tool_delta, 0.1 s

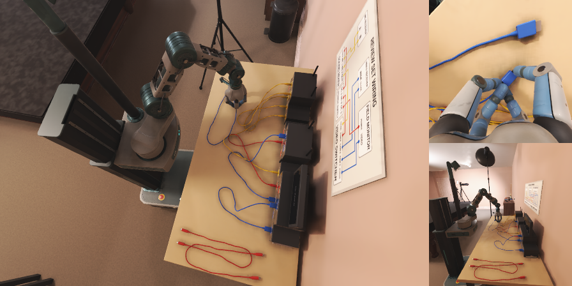R 17 1042 649, 0 100 -8, 100 0 3, 1, tips 0 -10 157, 48 0 157, 0 10 157, 7 0 142. Base. Camera 1064, -9 92 38, 100 10 0

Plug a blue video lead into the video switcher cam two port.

R500500500500500500499t500501500i499500501m500492496r499500501
